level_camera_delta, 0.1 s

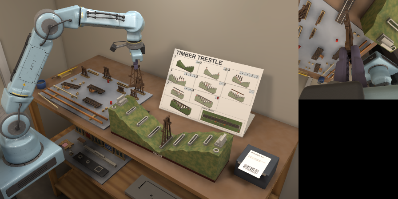R -71 596 1171, 0 100 1, 19 1 -98, 5. Base. Camera 851, -1 55 83, 100 2 0

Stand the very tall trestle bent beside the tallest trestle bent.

R518495451500482500495 B500500500
